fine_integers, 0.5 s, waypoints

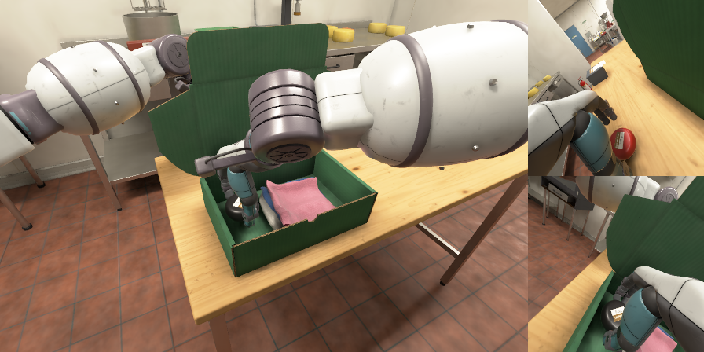R 632 46 64, 0 0 -100, 90 43 0, 63, tips 21 15 153, 30 99 154, 6 98 154. L 897 90 57, 0 0 -100, -44 90 0, 95, tips 21 0 153, 30 -115 154, 6 -115 154. Base. Head 0 37. Camera 262 0 412, 80 0 -61, 0 -100 0
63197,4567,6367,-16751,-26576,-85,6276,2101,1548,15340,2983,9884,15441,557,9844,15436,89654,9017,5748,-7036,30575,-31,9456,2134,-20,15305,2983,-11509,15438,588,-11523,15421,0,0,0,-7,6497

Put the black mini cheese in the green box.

63399,4693,3055,-16758,-26585,-103,4811,2154,2538,15258,2975,9337,15395,568,9392,15358,89685,8915,2887,-7029,30567,-57,9438,2145,-103,15307,2976,-11497,15430,596,-11471,15417,-7,-17,1,-10,6495
